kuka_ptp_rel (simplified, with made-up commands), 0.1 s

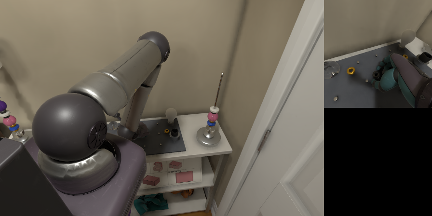R joints 4 89 16 102 7 -55 16, 494 118 23, 18 39 -91, 91 -42 0, 20, tips 15 22 124, 16 71 125, 6 43 74, -10 40 66, -21 40 59. Torso joints 854. Base. Camera -117 -219 765, 74 23 -64, 30 -95 0

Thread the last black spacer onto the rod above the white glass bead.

PTP_REL {A1 0.00, A2 -0.01, A3 0.00, A4 -0.03, A5 0.01, A6 0.05, A7 -0.01}
GRIP(16.2)
SET_thumb({thumb_x -0.8, thumb_y 4.3, thumb_z 0.3})
SET_index({index_x -0.9, index_y -4.4, index_z 0.0})
